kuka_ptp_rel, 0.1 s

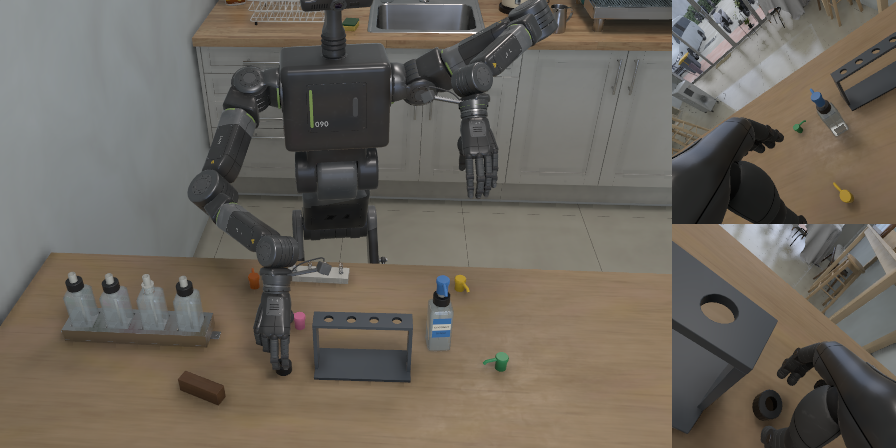R joints 61 20 -59 64 30 -67 48, 653 -161 922, 0 1 -100, 99 -15 0, 56, tips 15 11 124, 24 83 125, 6 83 125, -10 40 66, -21 39 59. L joints -15 124 28 125 90 -55 58, 408 277 1186, 0 0 -100, -100 0 0, 96, tips 15 12 123, 21 -106 124, 4 -106 125, -13 -107 122, -28 -104 102. Torso joints 373. Base. Camera 1732 -91 2014, -82 4 -57, 6 100 -2

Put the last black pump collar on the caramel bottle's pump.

R: PTP_REL {A1 -0.07, A2 -0.23, A3 -0.02, A4 -0.69, A5 -0.06, A6 0.51, A7 -0.18}
R: GRIP(54.3)
R: SET_thumb({thumb_x 0.4, thumb_y 2.8, thumb_z 0.0})
R: SET_index({index_x 0.0, index_y -2.4, index_z 0.0})
R: SET_middle({middle_x 0.0, middle_y -2.4, middle_z 0.0})
